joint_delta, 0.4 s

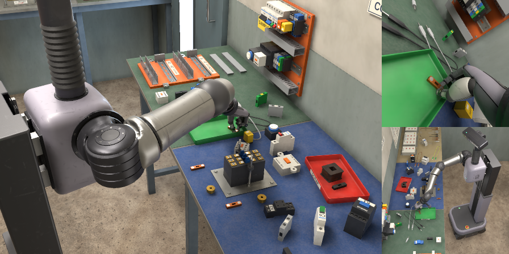R joints 96 -9 49 56 79 45 -100, 613 117 16, 0 0 -100, 100 1 0, 0, tips 12 30 105, 14 49 105, 5 37 57, -8 34 51. Torso joints 802. Base. Camera -148 -757 792, 46 70 -55, 83 -55 0

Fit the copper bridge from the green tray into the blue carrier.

R521508509519509510496499t502514495i501487495m500500497r500501498 B500500500
